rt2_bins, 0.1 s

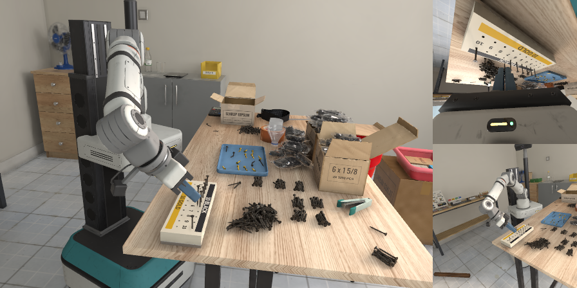R 612 -366 76, 28 59 -76, -91 42 -1, 2. Base. Camera 969 -876 412, -48 81 -33, 85 52 4

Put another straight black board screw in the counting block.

0 128 128 127 129 127 127 254 128 128 128
